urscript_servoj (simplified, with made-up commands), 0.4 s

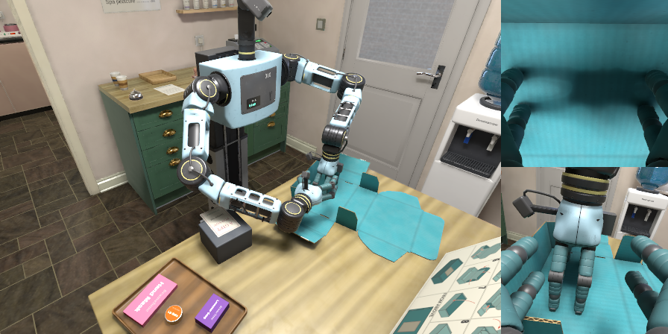R joints 36 40 -52 77 144 -72 -20, 455 -63 110, -16 99 -4, 97 17 17, 79, tips 18 -48 131, 19 48 131, -19 48 131, -19 -47 131. L joints 81 21 -102 95 80 -76 -6, 430 30 15, 0 0 -100, -13 99 0, 105, tips 19 60 131, 19 -61 131, -19 -61 131, -19 60 131. Torso joints 733. Base. Camera 812 -763 663, -58 60 -55, 72 70 -1
right: servoj([0.6320, 0.6943, -0.9071, 1.3464, 2.5061, -1.2605, -0.3466])
right: rq_move(74)
right: set_thumb([0.018, -0.048, 0.131])
right: set_index([0.019, 0.048, 0.131])
right: set_middle([-0.019, 0.048, 0.131])
right: set_ring([-0.019, -0.047, 0.131])
left: servoj([1.4098, 0.3680, -1.7723, 1.6576, 1.3906, -1.3265, -0.1100])
left: rq_move(15)
left: set_thumb([0.019, 0.060, 0.131])
left: set_index([0.019, -0.061, 0.131])
left: set_middle([-0.019, -0.061, 0.131])
left: set_ring([-0.019, 0.060, 0.131])
set_torso([0.733])
set_base([0.000, 0.000, 0.0000])

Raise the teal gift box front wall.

right: servoj([0.6603, 0.7019, -0.9227, 1.3626, 2.4104, -1.1709, -0.3042])
right: rq_move(73)
right: set_ring([-0.019, -0.044, 0.132])
left: servoj([1.4361, 0.3962, -1.7544, 1.7055, 1.4119, -1.3541, -0.0999])
left: rq_move(65)
left: set_thumb([0.019, 0.047, 0.131])
left: set_index([0.019, -0.049, 0.131])
left: set_middle([-0.019, -0.048, 0.131])
left: set_ring([-0.019, 0.048, 0.131])
set_torso([0.732])
